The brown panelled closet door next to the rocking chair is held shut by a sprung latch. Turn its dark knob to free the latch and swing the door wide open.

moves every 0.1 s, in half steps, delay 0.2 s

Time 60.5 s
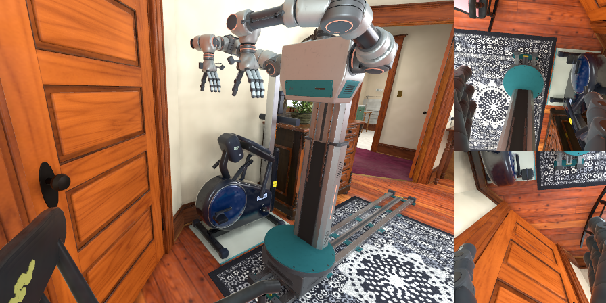C517 R476500561500600500557500418126t500425645i523574647m500574647r477574647e506431638 L520503477500600500443500582126t500576645i523426647m500426647r477426647e577445417

hold
B500500503
B501500509
B503500518
B504500528
B506500537
B507499544
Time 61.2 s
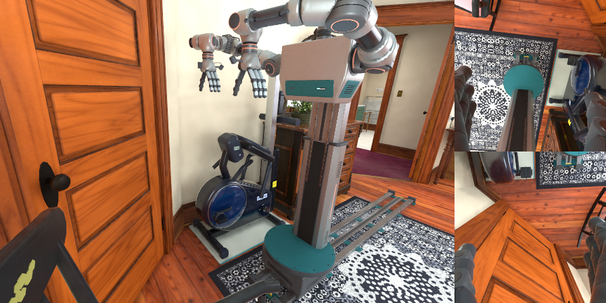C517 R475500555500600500560500420126t500425645i523574647m500574647r477574647e502431634 L521502473500600500440500580126t500576645i523426647m500426647r477426647e580445415

B508499551
B509500559
B510498565
B511497569
B511497573
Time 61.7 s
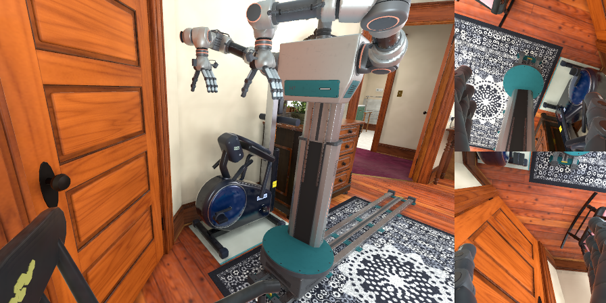C517 R471500523500600500574500433126t500425645i523574647m500574647r477574647e484430609 L532503452500600500426500567126t500576645i523426647m500426647r477426647e599445407

B512496577
B512496579
B512495580
B511494579
B511493578
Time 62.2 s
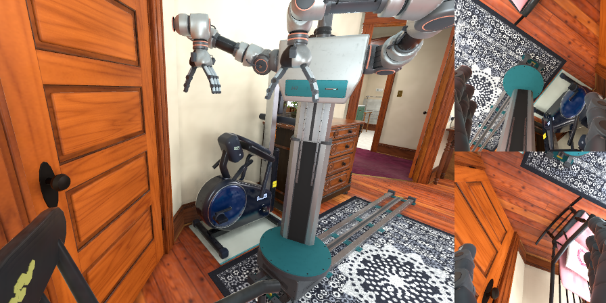C517 R475500477500600500590500457126t500425645i523574647m500574647r477574647e463430563 L555503426500600500409500543126t500576645i523426647m500426647r477426647e631445402

B510492576
B509492573
B508493568
B507493563
B506494557
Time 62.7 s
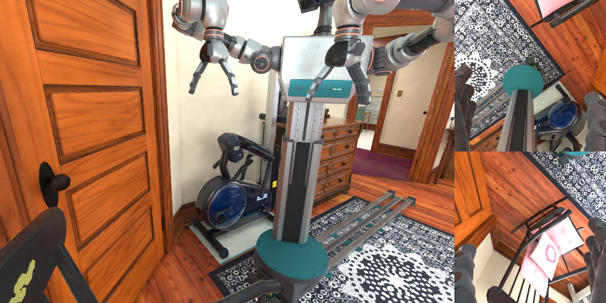C517 R491500435500600500599500485126t500425645i523574647m500574647r477574647e455430514 L582503410500600500401500514126t500576645i523426647m500426647r477426647e663445409

B505494550
B502496542
B501499534
B500501526
B500500517
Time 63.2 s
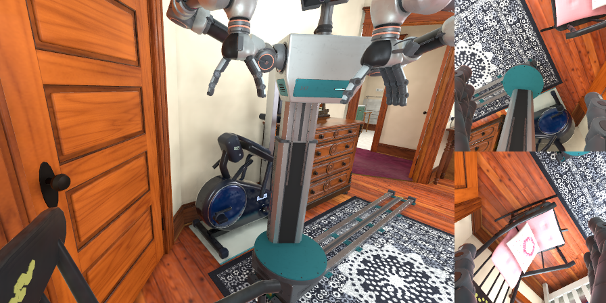C517 R508500412500600500600500505126t500425645i523574647m500574647r477574647e458430480 L603503405500600500400500495126t500576645i523426647m500426647r477426647e683445421

B500500508
hold
hold
hold
hold
